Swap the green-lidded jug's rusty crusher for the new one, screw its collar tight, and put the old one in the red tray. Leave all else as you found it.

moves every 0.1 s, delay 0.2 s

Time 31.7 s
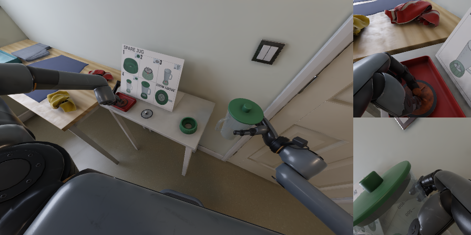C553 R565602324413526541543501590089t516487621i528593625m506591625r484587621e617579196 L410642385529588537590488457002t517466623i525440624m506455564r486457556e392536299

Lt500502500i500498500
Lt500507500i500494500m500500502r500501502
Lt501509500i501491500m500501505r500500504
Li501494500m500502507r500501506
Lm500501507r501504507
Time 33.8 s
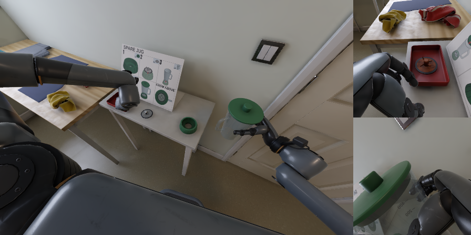C553 R565602324413525541543501590089t516487621i528593625m506591625r484587621e617579196 L438626362514588545599489491018t517478623i526430624m506456574r487460567e395531301

L526498480500491500500
L513499489
hold
hold
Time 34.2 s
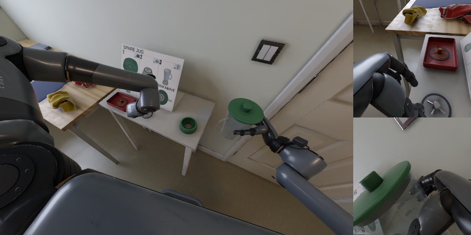C553 R565602324413525541543501590089t516487621i528593625m506591625r484587621e617579196 L452624351505589546599491507018t517478623i526430624m506456574r487460567e405533312

hold
L500505504
L501510508e507502506
L502517514
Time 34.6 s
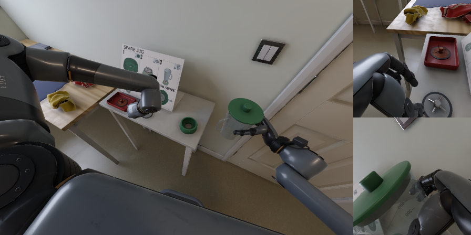C553 R565602324413526541543501590089t516487621i528593625m506591625r484587621e617579196 L453624351505589546599491508018t517478623i526430624m506456574r487460567e406533313

L503523519
L502525519
L501523516500499499500
Ri498474499r499496501 L501520510
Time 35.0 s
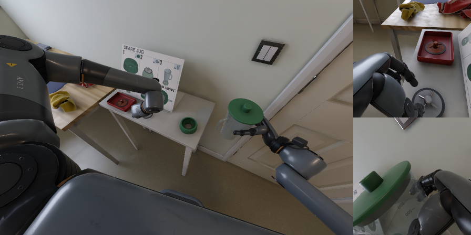C553 R565602324413526541543501590089t516487621i528593625m506591625r484587621e617579196 L453633358505589546599491508018t517478623i526430624m506456574r487460567e410536316

L501516504
Ri498474499r499497500 L500511502
L499507501
L500503500
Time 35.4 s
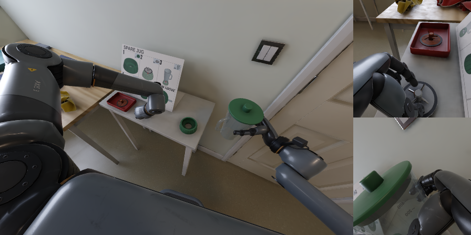C553 R565602324413526541543501590089t516487621i528593625m506591625r484587622e617579196 L454641362505589546599490509018t517478623i526430624m506456574r487460567e414542320

hold
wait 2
Lt500498500i500501500
Lt500492500i500507500
Lt500489500i499510500
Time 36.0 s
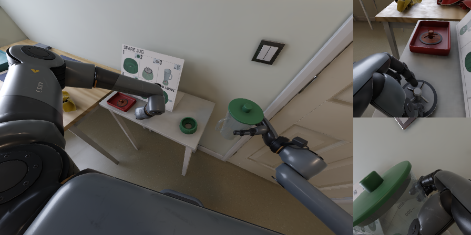C553 R565602324413526541543501590089t516487621i528593625m506591625r484587621e617579196 L454643362505589546599490509018t517478623i526430624m506456574r487460567e415543320

Lt500489500i499510500
Lt500499500i500501500
Lt501495498i500506498m500500498r500500498
Lt501489496i499512495m500500497r500500497
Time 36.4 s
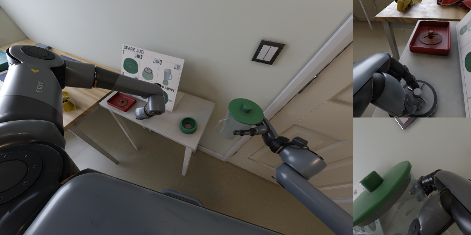C553 R565602324413526541543501590089t516487621i528593625m506591625r484587621e617579196 L454642362505589546599490509004t517468624i525439625m506456574r487460567e415543320

Lt502486495i499514494m500500497r500500497
Lt502485495i499515494m500500497r500500497
L500494499t502492498i499508497m500500497r500500497
L500488499t502495499i500505499m500500497r500500497
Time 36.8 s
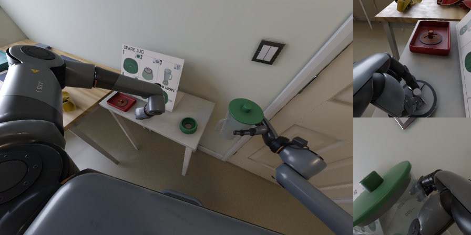C553 R565602324413526541543501590089t516487621i528593625m506591625r484587621e617579196 L454643362505589546599490509001t516466622i525441624m506456571r487460564e415543320

L501480499500502500500m500500497r500500497
L505475498500504500500m500500497r500500497
L516477494500510500500t502493499i500507498m500500497
L528484490500517500500m500500497r500499498
